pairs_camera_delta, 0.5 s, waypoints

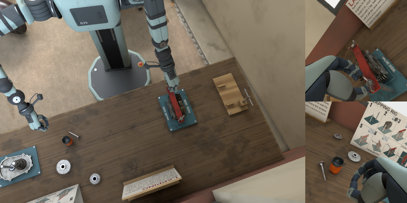R -507 113 1260, 39 24 89, 10 95 -30, 0, tips 14 33 90, 17 42 91, 6 37 57, -8 35 51. L 83 -74 1242, 3 29 96, -48 -84 26, 23, tips 13 -22 104, 20 -57 105, 5 -57 105, -8 -34 55. Base. Camera 1335, -2 -31 -95

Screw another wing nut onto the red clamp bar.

R: position x=-1 y=+0 z=+0 thumb thumb_x=+1 thumb_y=+3 thumb_z=-1 index index_x=+0 index_y=-2 index_z=-1 middle middle_x=+0 middle_y=+0 middle_z=+0 ring ring_x=+0 ring_y=+0 ring_z=+0 | L: position x=-1 y=+5 z=+14 rotation rx=-1.5 ry=-16.7 rz=-54.5 grip=-1 thumb thumb_x=+0 thumb_y=-1 thumb_z=+1 index index_x=+0 index_y=+0 index_z=+0 middle middle_x=+0 middle_y=+1 middle_z=+0 ring ring_x=+0 ring_y=+0 ring_z=+0 | base forward=+0 left=+0 turn_left=+0.0
